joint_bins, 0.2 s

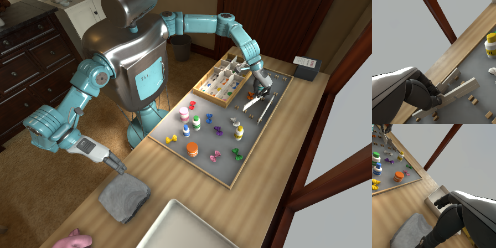R joints 12 64 47 122 81 -102 6, 418 -458 212, 0 0 -100, 99 17 0, 96, tips 15 -12 123, 21 106 124, 4 106 125. L joints 100 41 -82 86 59 -65 45, 687 219 104, 0 1 -100, -100 8 0, 0, tips 14 -37 125, 22 -50 126, 4 -55 125. Torso joints 155. Base. Camera 807 -487 763, -39 44 -81, 81 59 -7

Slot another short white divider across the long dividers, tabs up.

128 128 128 128 128 128 128 255 128 128 128 128 128 128 128 128 128 125 159 136 161 159 141 73 0 128 128 128 128 128 128 128 128 128 128 128 128 128
